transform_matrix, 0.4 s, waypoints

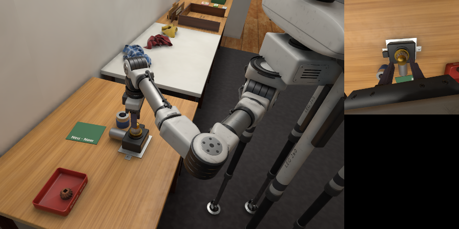R 659 -57 131, 0 -1 -100, 23 97 0, 40. Base. Camera 661 617 718, -16 -76 -63, -99 12 10
matrix: -0.973 0.231 0.004 0.659 0.231 0.973 -0.006 -0.057 -0.005 -0.004 -1.000 0.131; gripper: 0.040
base: 0.000 0.000 0.000

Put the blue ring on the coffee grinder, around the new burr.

matrix: -0.977 -0.214 0.006 0.674 -0.214 0.977 -0.004 -0.092 -0.005 -0.005 -1.000 0.147
